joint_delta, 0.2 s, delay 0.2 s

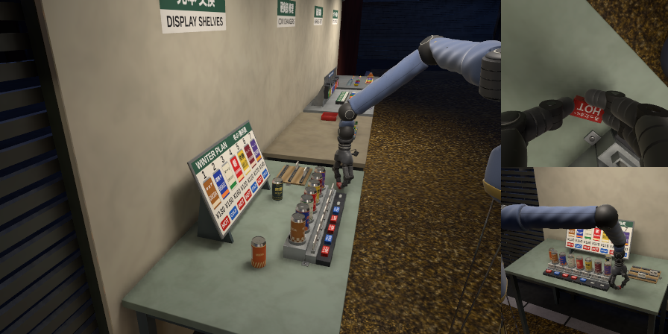R joints 79 120 -121 96 -49 1 -23, 98 -921 48, 0 0 -100, 2 100 0, 24, tips 0 -24 175, 15 9 172, -15 35 179. Torso joints 905. Base. Camera 1082 433 797, -32 -87 -38, -94 35 -1

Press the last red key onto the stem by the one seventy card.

R537527508636452428720484t500521492i500498499m500465489 T509 B500500500
